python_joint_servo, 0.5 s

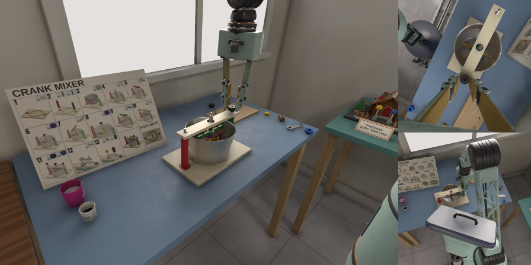R joints -17 30 124 0 26 -110, 610 181 180, 0 0 -100, 79 61 0, 31. Torso joints 150. Base. Camera -10 607 488, 78 -37 -51, -41 -91 3
arm.servo_j([-0.303, 0.518, 2.169, 0.000, 0.454, -1.926])
arm.gripper.move(0.031)
torso.move(0.150)
base.move(0.000, 0.000, 0.000)

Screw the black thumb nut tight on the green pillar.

arm.servo_j([-0.305, 0.519, 2.166, -0.005, 0.457, -1.285])
arm.gripper.move(0.019)
